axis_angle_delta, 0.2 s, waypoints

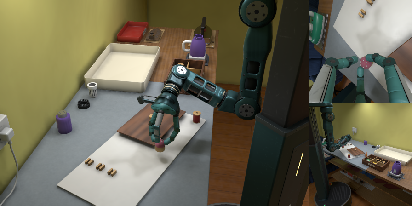R 165 301 896, -31 46 -83, 46 -69 -56, 27, tips 0 -16 149, 21 12 152, -22 13 152. Base. Camera -584 822 1616, 70 -47 -53, -56 -83 -1

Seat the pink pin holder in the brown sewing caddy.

position: 4.0 0.4 2.3; rotation: -0.12 -0.04 -0.99 7.7; gripper: 1.2; thumb: 0.0 0.0 0.0; index: -1.2 -0.7 -0.5; middle: 1.1 -0.6 -0.5
base: 0.0 0.0 0.0
